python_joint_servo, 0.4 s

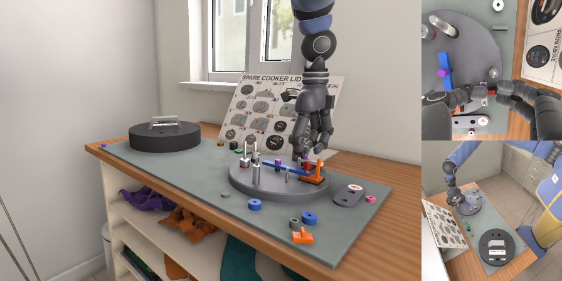R joints 104 32 -118 86 -70 13 127, 875 -242 61, 2 1 -100, 96 27 2, 14, tips 0 -18 156, 15 19 160, -15 18 160. Torso joints 716. Base. Camera 362 -701 278, 43 86 -27, 89 -45 -1
arm.servo_j([1.823, 0.559, -2.064, 1.493, -1.218, 0.226, 2.225])
arm.gripper.move(0.014)
arm.move_thumb(0.000, -0.018, 0.156)
arm.move_index(0.015, 0.019, 0.160)
arm.move_middle(-0.015, 0.018, 0.160)
torso.move(0.716)
base.move(0.000, 0.000, 0.000)

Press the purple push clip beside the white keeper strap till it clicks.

arm.servo_j([1.828, 0.565, -2.070, 1.511, -1.202, 0.215, 2.239])
arm.gripper.move(0.007)
arm.move_thumb(0.000, -0.016, 0.155)
arm.move_index(0.015, 0.014, 0.158)
arm.move_middle(-0.015, 0.014, 0.158)
